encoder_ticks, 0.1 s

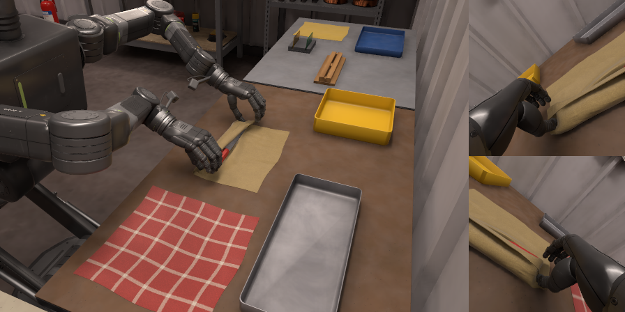R joints 99 -1 -107 107 -147 99 -65, 475 93 26, 37 -2 -93, 93 -5 37, 36, tips 15 21 125, 21 72 126, 4 72 125, -13 72 122, -28 75 110. L joints 82 85 -90 124 24 -39 70, 503 350 26, 37 -2 -93, -93 5 -37, 35, tips 15 -22 124, 21 -72 126, 4 -72 126, -12 -73 121, -28 -75 109. Torso joints 201. Base. Camera 801 -596 607, -28 76 -59, 94 35 0
3177,2033,833,3263,370,3172,1311,36,15,21,125,21,72,126,4,72,125,-13,72,122,-28,75,110,2977,3012,1019,3460,2316,1602,2850,35,15,-22,124,21,-72,126,4,-72,126,-12,-73,121,-28,-75,109,201,0,0,2048

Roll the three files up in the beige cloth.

3177,2033,832,3259,370,3169,1310,36,15,21,125,21,72,126,4,72,125,-12,72,122,-28,75,110,2977,3008,1019,3457,2316,1601,2850,36,15,-21,125,21,-72,126,4,-72,126,-12,-73,121,-27,-75,109,201,0,0,2048
